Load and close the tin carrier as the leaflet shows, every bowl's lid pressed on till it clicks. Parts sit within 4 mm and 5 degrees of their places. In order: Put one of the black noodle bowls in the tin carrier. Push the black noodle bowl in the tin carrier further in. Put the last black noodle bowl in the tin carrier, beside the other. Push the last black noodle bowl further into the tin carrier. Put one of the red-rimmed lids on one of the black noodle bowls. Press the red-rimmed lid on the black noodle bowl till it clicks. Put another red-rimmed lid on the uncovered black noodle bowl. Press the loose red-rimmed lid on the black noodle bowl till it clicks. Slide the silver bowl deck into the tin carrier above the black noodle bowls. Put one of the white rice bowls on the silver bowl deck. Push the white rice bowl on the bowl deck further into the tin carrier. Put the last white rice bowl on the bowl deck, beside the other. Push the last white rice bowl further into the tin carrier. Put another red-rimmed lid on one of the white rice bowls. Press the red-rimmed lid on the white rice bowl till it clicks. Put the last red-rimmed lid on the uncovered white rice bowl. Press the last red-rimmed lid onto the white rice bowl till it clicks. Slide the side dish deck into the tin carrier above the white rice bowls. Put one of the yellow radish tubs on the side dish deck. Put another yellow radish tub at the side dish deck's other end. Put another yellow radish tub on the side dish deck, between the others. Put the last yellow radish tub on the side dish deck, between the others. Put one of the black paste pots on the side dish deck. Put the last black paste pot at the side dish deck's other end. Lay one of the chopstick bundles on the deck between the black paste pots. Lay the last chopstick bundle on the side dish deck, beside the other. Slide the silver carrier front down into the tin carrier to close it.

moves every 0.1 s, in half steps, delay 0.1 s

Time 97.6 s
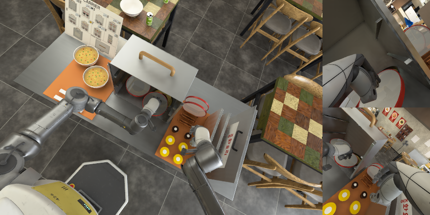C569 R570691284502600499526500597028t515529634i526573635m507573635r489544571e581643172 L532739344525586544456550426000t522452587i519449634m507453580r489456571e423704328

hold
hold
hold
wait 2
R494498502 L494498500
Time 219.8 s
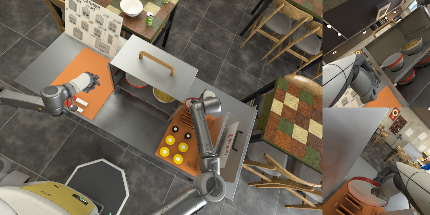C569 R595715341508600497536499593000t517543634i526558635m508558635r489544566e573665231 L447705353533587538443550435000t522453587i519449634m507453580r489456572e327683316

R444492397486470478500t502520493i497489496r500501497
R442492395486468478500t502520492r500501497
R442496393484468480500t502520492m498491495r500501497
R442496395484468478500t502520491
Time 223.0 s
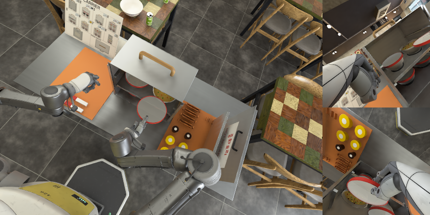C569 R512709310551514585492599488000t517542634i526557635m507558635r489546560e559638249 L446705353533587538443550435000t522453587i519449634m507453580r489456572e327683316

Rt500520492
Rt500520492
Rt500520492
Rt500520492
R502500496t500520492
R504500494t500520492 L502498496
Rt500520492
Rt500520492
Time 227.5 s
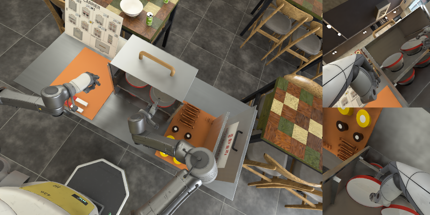C569 R530717337552507585496600494028t515528634i525572635m507573635r489543571e560645250 L447705353533587538443550435000t522453587i519449634m507453580r489456572e327684317

R500504496490498506500
R500504496488498506500
R500504492488498506500
R496504488490500506500
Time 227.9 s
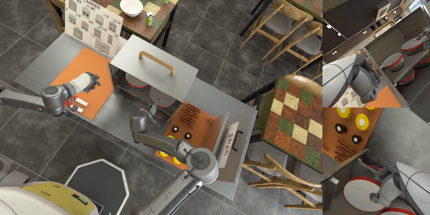C569 R529718337550516585492599487028t515528634i525572635m507573635r489543571e560643250 L447705353533587538443550435000t522453587i519449634m507453580r489456572e327684317

R490502478492500504500
R483500468494500502500
R477494456494500502500
R471488447494500504500
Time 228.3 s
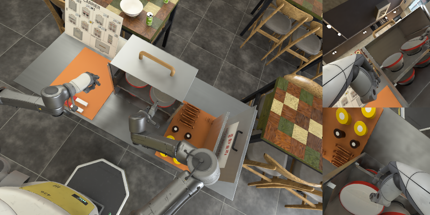C569 R527719332549521584489598481028t515528634i525572635m506573635r489543571e560641249 L447705353533587538443550435000t522453587i519449634m507453580r489456572e327684317

R467480441492500506500
R465474439492500506500
R467472443492500504500
R475478454494502502500
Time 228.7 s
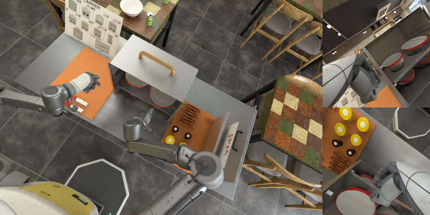C569 R520715321548528583486596476028t515528634i525572635m506573635r489543571e561637246 L447705353533587538443550435000t522453587i519449634m507453580r489456572e327684317

R483486470496502502500
R492492486
R498496492
hold
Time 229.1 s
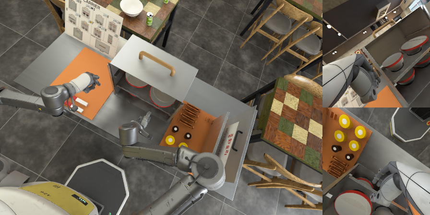C569 R516713315548530582485595474028t515528634i525572635m506573635r489543571e560634246 L447705353533587538443550435000t522453587i519449634m507453580r489456572e327684317

hold
hold
R506496494502508506500
R514492490504518514500
R522488486508530522500e516500478 L502498496
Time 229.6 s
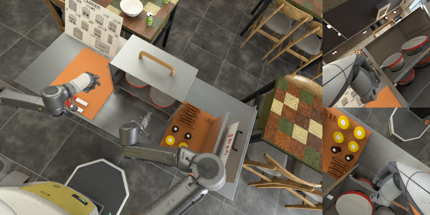C569 R517712315551531581481595475028t515528634i525572635m506573635r489543571e561634245 L447705353533587538443550435000t522453587i519449634m507453580r489456572e327684317

R528486481512540526500 L506498494
R534482479515548532500 L520498490
R538480477515550534500 L538498483500498500500
R540480477515552536500 L562498475500496500500
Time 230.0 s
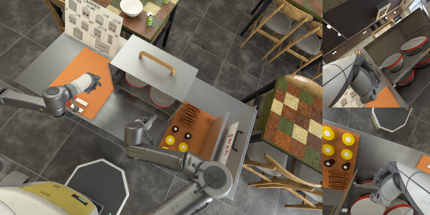C569 R524710311566537566457590492028t515528634i525572635m506573635r489543571e565634239 L449705352533587538443550435000t522453587i519449634m507453580r489456572e329685318

R540480477517554536500 L583498466500494500500e605542542
R540480479517552534500 L597498462500492500500e629542544
R542480479517552534500 L605498458500492500500e643540537
R542478479517552536500 L609498456502492500500e651536527
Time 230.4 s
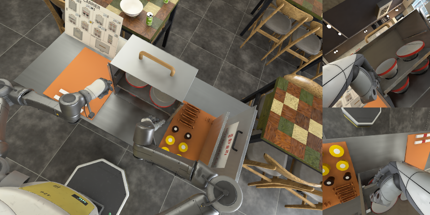C569 R532706306576549544439576522028t515528634i525572635m506573635r489543571e571635229 L467705346532587539446550432000t522453587i519449634m507453580r489456572e348693325

R542476477515552536500 L609498456502492502500e650528517
R542476477515552536500 L607498456500492500500e646520507
R542478477517552534500 L607498456500492500500e642514497
R542478477517552534500 L607498458500492500500e638508487
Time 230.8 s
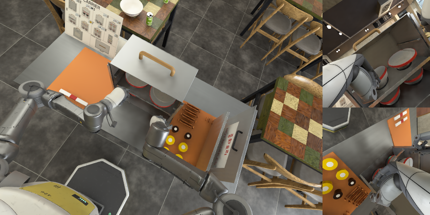C569 R541703301573565521436555553028t515528634i525572635m506573635r489543571e576635216 L489705338529587540450550429000t522453587i519449634m507453580r489456572e379699329

R544478477515554534500 L605498458500492500500e632502480
R544478477515554536500 L603500462502492500500e622498476
R544478477517552536500 L600500472502494500500e610492472
R544478477517552534500 L592502494500494498500e588488474
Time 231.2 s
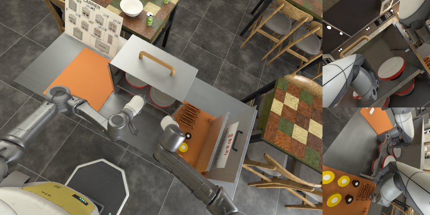C569 R550699296559581503451533581028t515528634i525572635m506573635r489543571e579635203 L512706330526587543454550427000t522453587i519449634m507453580r489456572e406700326

R544476477515552534500 L580502521500496498500
R542478477515552534500 L567506549
R542478475517552534500 L553508565
R544480475517552534500 L537506561e512482502
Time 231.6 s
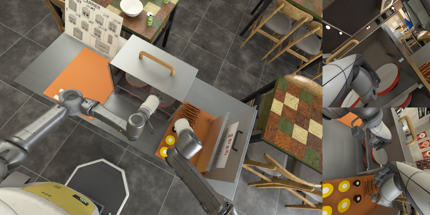C569 R559696291536593494479514597028t515528634i525572635m506573635r489543571e580635190 L529707336524587543456549425000t522453587i519449634m507453580r489456572e422697322

R544480473515552534500 L523504546
R542480473515550534500 L509500528
R538482475513544530500
R528486481510534522500
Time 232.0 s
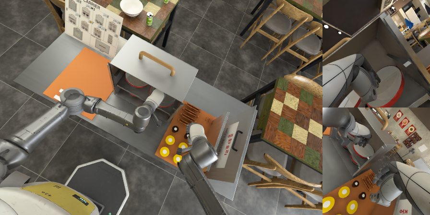C569 R567692286510599496513503599028t515528634i525572635m506573635r489543571e579634177 L534708344525587543456550425000t522453587i519449634m507453580r489456572e424694322

R518490488506524514500
R508494494504514508500
hold
R498498498
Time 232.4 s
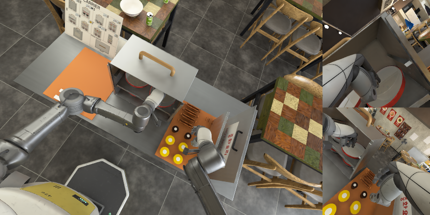C569 R571691284500600500528500596028t515528634i525572635m506573635r489543571e578634171 L533708344525587543456550425000t522453587i519449634m507453580r489456572e423694322

R498498498500500500500
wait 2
R496498498
hold
R492498500 L494498500
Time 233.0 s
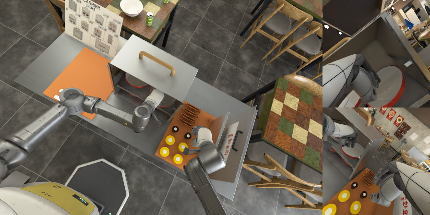C569 R571691284500600500528500596028t515528634i525572635m506573635r489543571e578634171 L533708344525587543456550425000t522453587i519449634m507453580r489456572e423694322

hold
R494496500
hold
hold
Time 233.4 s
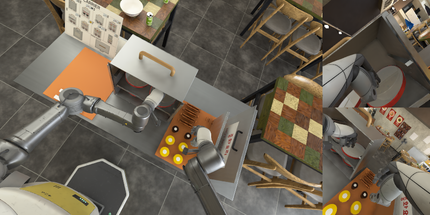C569 R570691284500600500528500596028t515528634i525572635m506573635r489543571e578634171 L533708344525587543456550425000t522453587i519449634m507453580r489456572e423694322

L500506504
L502514510
L504522514
L504524514
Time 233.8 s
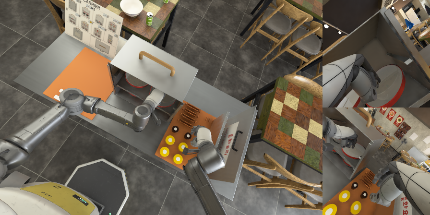C569 R570691284500600500528500596028t515528634i525572635m506573635r489543571e578634171 L534710346525587543456550425000t522453587i519449634m507453580r489456572e423695322

L502520510500498498500
L502512508
L504504510
L506500516
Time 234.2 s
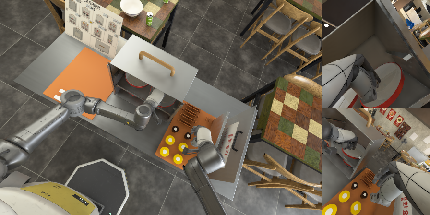C569 R570691284500600500528500596028t515528634i525572635m506573635r489543571e578634171 L535714348525587543457550425000t522453587i519449634m507453580r489456572e424697321

L510502522
L512502524
L510502522i500499500
L506504520e508490500
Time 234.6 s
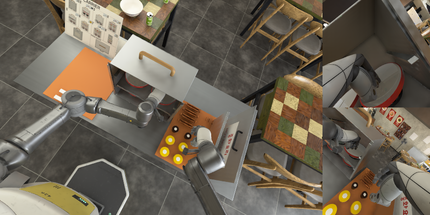C569 R570691284500600500528500596028t515528634i525572635m506573635r489543571e578634171 L538714352525587543457550425000t522453587i519450634m507453580r489456572e425696320

L504508514i500498501
L500516508i499496502
L500520502
L496524500i499500500
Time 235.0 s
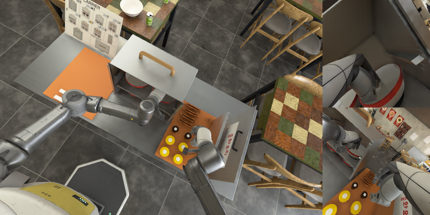C569 R570691284500600500528500596028t515528634i525572635m506573635r489543571e578634171 L539715354526586543457550425000t522453587i518448635m507453580r489456572e426694320

L498526502i500501500
L498526506
L500522508
L500514508i501504499
